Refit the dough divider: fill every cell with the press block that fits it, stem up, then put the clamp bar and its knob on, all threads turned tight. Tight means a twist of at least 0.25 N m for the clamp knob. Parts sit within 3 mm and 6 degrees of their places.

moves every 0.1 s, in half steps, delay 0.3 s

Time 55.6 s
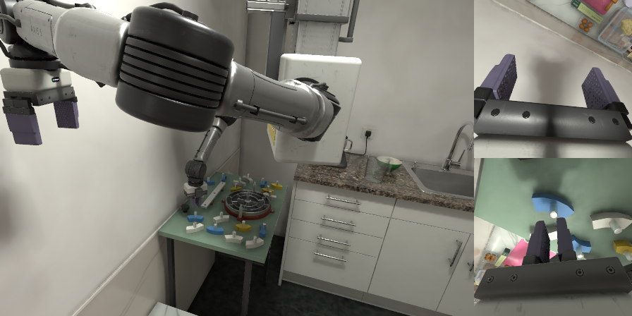C521 R463668521500600500587501550019e492569577 L419540367500600500497500400094e486506321

hold
R500504500
R500522500
R500540500
R499554498
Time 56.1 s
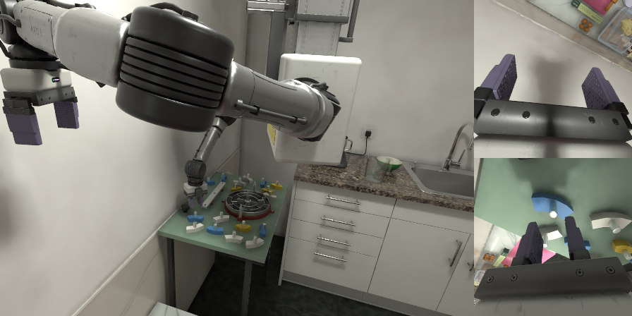C521 R463668521500600500586500550034e492569577 L419540367500600500497500400094e486506321

R500556500500500500466
R500544500
R501528502
R500512500
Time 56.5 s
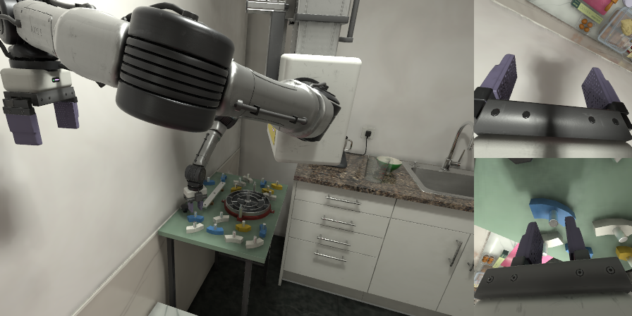C521 R463675521500600500587500550034e492573574 L419540367500600500497500400094e486506321

hold
hold
hold
hold
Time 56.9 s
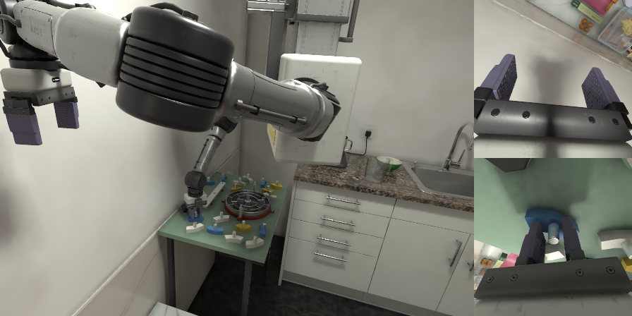C521 R463682521500600500586500550023e492577571 L419540367500600500497500400094e486506321

hold
R501484502
R506468503500502500500
R526446518500508500500
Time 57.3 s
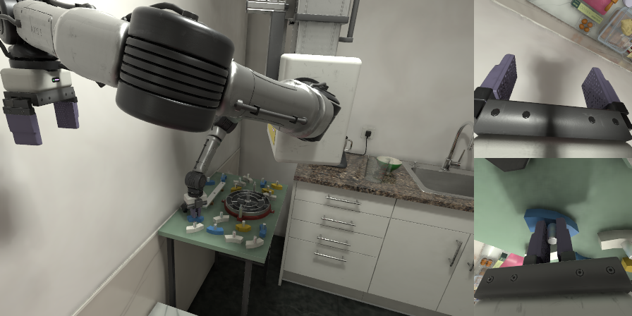C521 R463682521500600500586500550013e492577571 L419540367500600500497500400094e486506321

R549432533500516500500e537454560
R571428548500522500500e557448572
R584434555500526500500e571448573
R592444557500528500500
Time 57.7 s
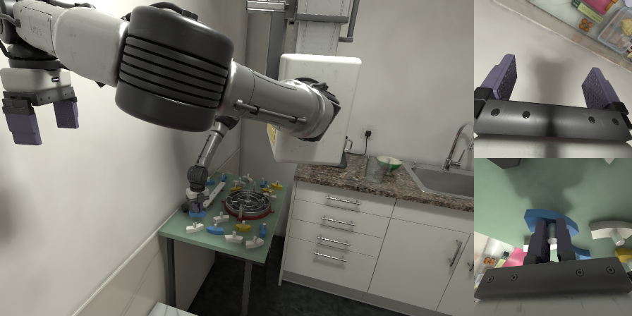C521 R467673523500600500588500547013e494574575 L419540367500600500497500400094e486506321

R597450562499530498500
R599456565499532498500
R599460565500532500500
R600468564500530500500
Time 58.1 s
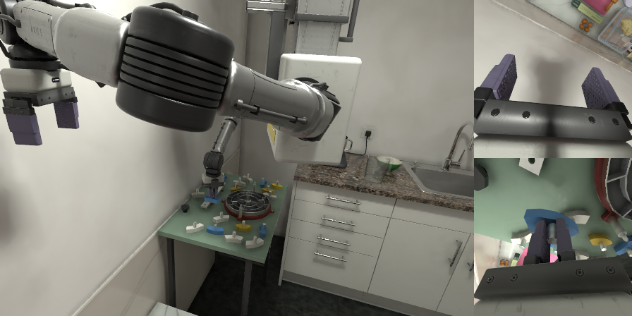C521 R484660534499600500596501529013e508563590 L419540367500600500497500400094e486506321

R602474563500530500500
R604482567499532498500
R601490566500532500500
R601504566500532500500
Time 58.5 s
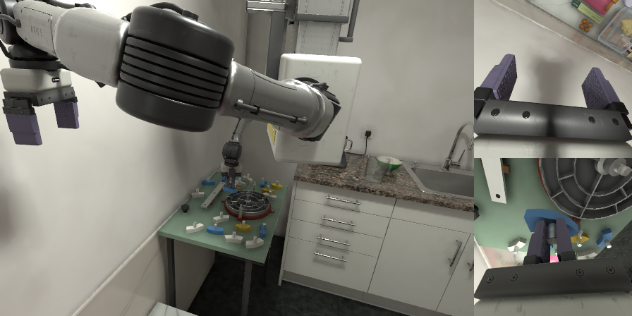C521 R505652548500600500600501507013e528551600 L419540367500600500497500400094e486506321

R599520562502530499500
R586542554501526497500
R568560543499522498500
R542566527500514500500
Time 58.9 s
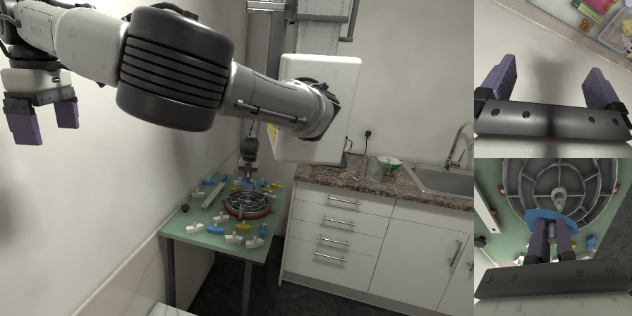C521 R526651561499600500599501484013e544539604 L420540367500600500497500400094e486506321

R522558515500508500500
R507542505
R501526502
R500514500
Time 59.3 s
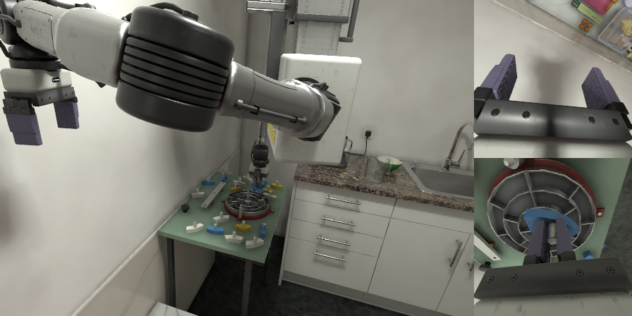C521 R539663569500600500596500470013e544542604 L420540367500600500497500400094e486506321

hold
hold
hold
R500510500
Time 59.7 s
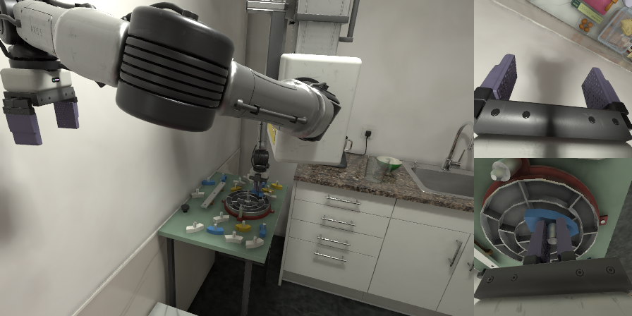C521 R540669570500600500595500470013e542547603 L419540367500600500497500400094e486506321

R500524500e486522494
R500534500e480528493
R498534501
R501528502
R502518499
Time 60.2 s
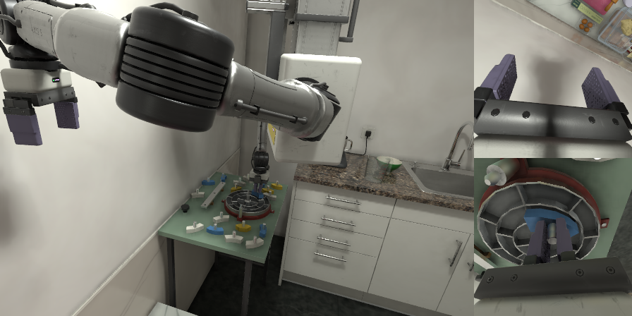C521 R540672570500600499595500470013e541550602 L420540367500600500497500400094e486506321

R500508500
R500502500
hold
hold
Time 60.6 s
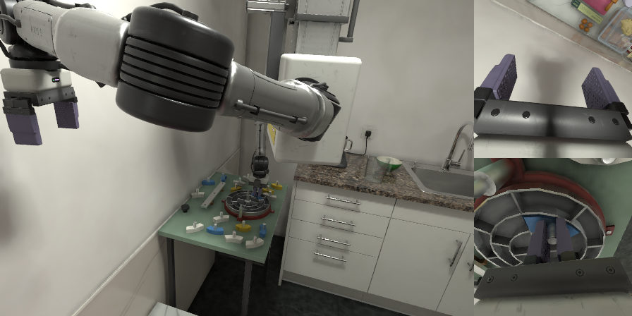C521 R540677570500600499595500470013e538555601 L419540367500600500497500400094e486506321

R500500500500500500510
R500500500500500500509
hold
hold
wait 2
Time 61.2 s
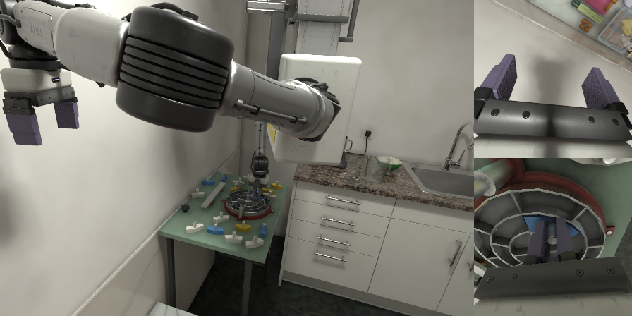C521 R540677570500600500595500470013e538555601 L419540367500600500497500400094e486506321

R500492500
R501478502
R508456507
R521436514
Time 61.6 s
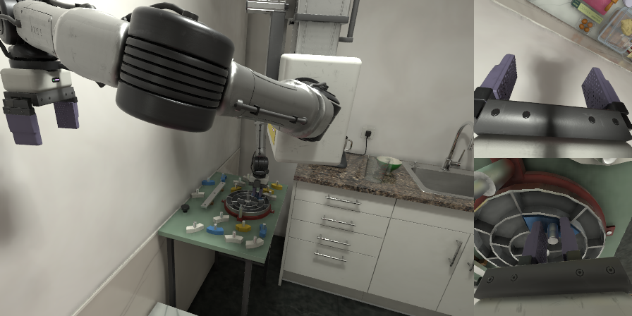C521 R540677570500600500595500470022e538555601 L419540367500600500497500400094e486506321

R542440527500498500512
R566464542
R572492545500498500500
R565510540500498500500
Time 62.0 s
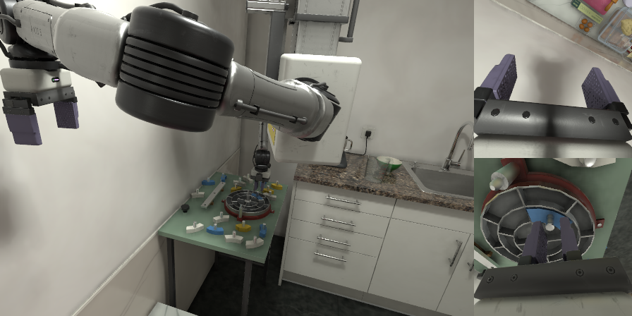C521 R542667572500600500595500470022e542547603 L419540367500600500497500400094e486506321

R544518526
R526518515
R511514508
R505506504
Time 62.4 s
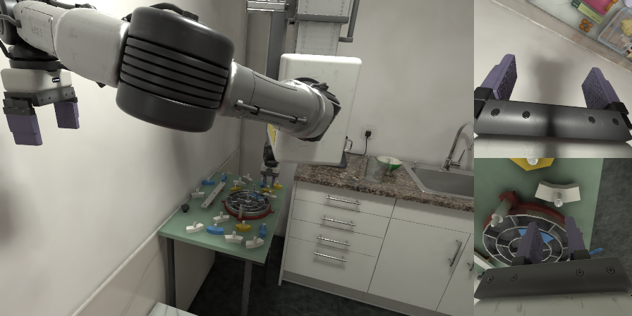C521 R556665580500600500596500471034e547541604 L419540367500600500497500400094e486506321

hold
hold
hold
R499520498
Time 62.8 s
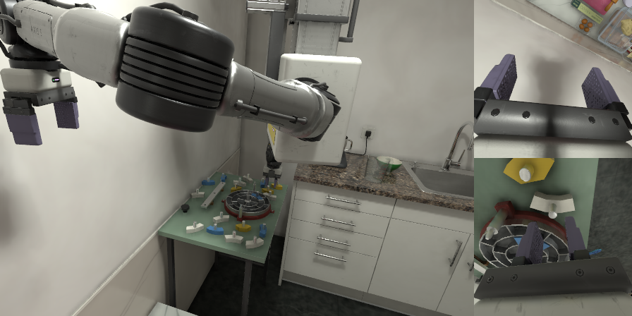C521 R559668582500600500596500471034e547544604 L419540367500600500497500400094e486506321

R500540500
R499554498
R500556500500500500466
R500544500
R500528500
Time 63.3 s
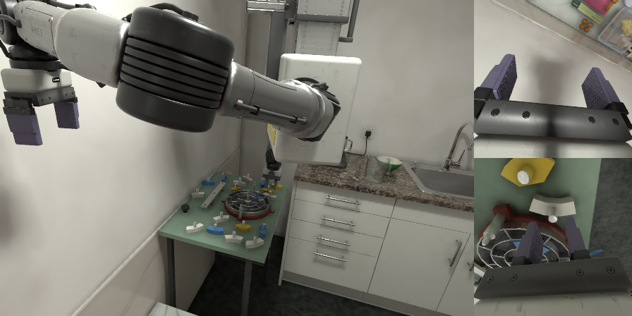C521 R558672582500600500596500471034e546548603 L419540367500600500497500400094e486506321

R498512501
hold
hold
hold
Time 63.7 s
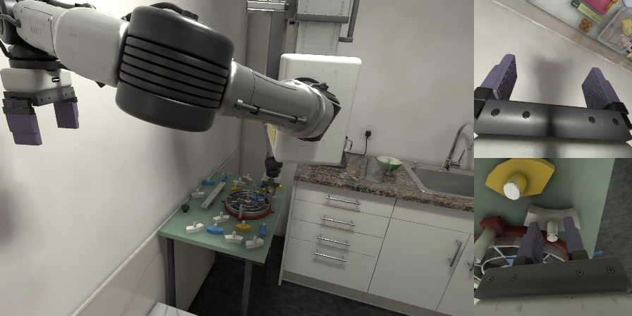C521 R559681582500600499596500471027e544556601 L419540367500600500497500400094e486506321

hold
hold
R500484500
R499466498500498500500
R492436489500494500500
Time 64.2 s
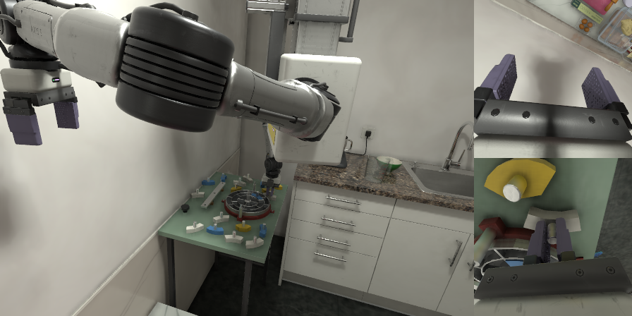C521 R558681582500600500596500471013e544557601 L419540367500600500497500400094e486506321

R482418471500488500500
R468418445500480500500
R453434421500472500500
R442460404500466500500
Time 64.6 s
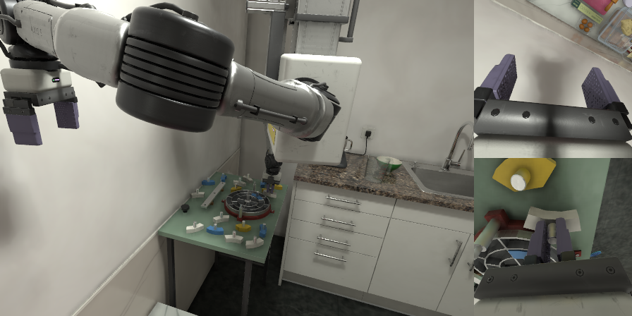C521 R558674581500600500596500473013e545550602 L420540367500600500497500400094e486506321

R438480397500462500500
R437498395498460501500e450554488
R438510397498462501500
R440520405500464500500
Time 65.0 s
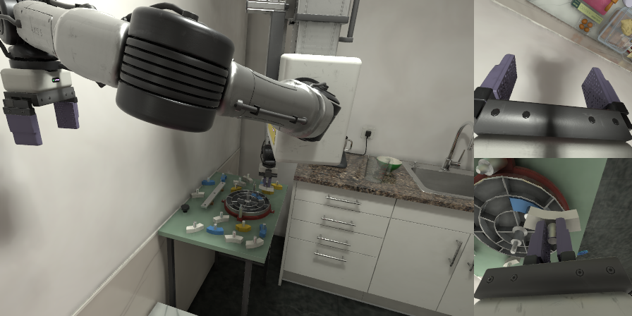C521 R549660566500600501600500491013e546542604 L420540367500600500497500400094e486506321

R451524413500468500500
R458526430500474500500
R467526447500482500500
R480522467500488500500
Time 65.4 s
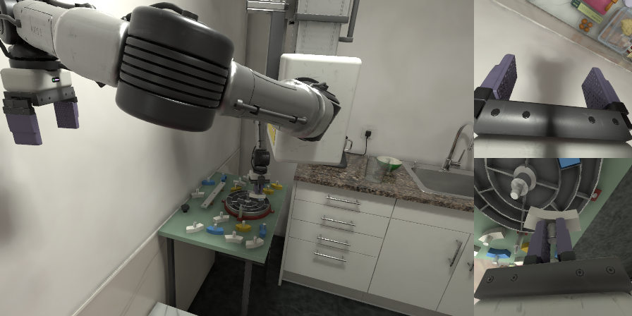C521 R536662545500600500598500519013e534555600 L419540367500600500497500400094e486506321

R491516484
R495508496500498500500
hold
R500500500
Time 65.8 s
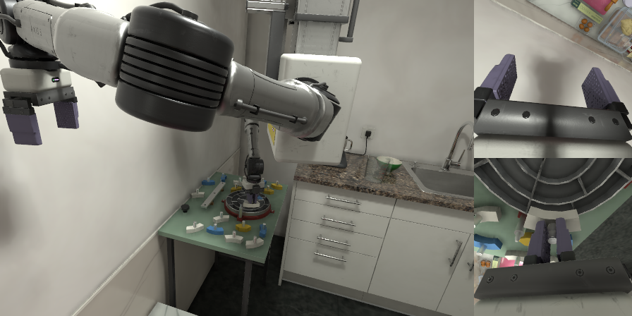C521 R529667533500600500594500533013e525566594 L419540367500600500497500400094e486506321

hold
hold
hold
R500512500
R502526499
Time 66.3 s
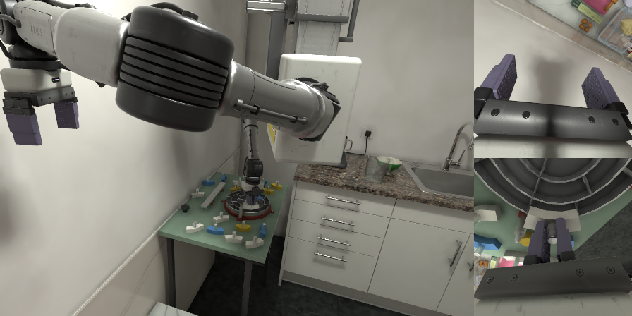C521 R528668533500600500594500534013e524567594 L419540367500600500497500400094e486506321

R502534499
R500534500
R498528501
R500518500
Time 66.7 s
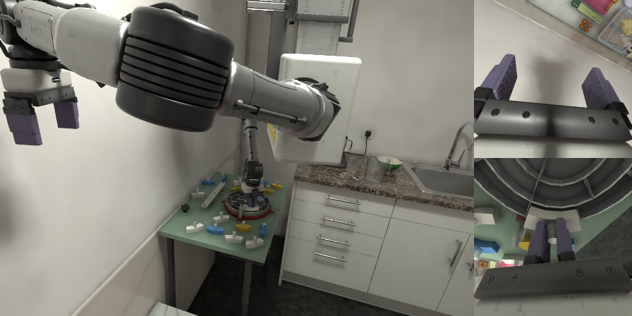C521 R529672533500600500594500534013e523569593 L419540367500600500497500400094e486506321

hold
R500502500
hold
hold
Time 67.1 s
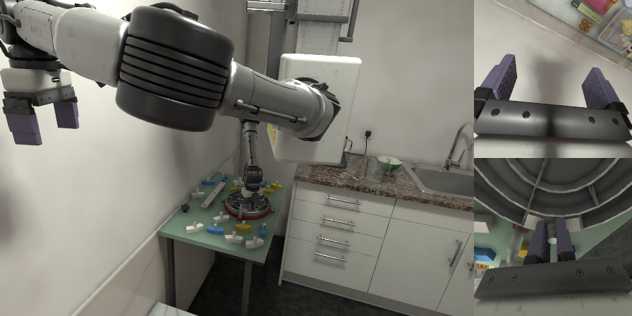C521 R529677533500600500594500534013e523573590 L419540367500600500497500400094e486506321

R500500500500500500510
hold
hold
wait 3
R500492500
